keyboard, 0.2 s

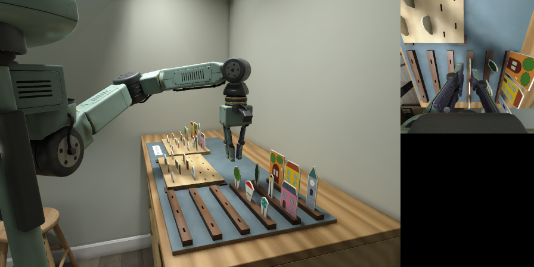R 102 232 718, -1 100 0, 96 0 27, 16. Base. Camera 369, 0 23 97, 100 1 0

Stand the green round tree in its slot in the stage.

> d7 f8 s3
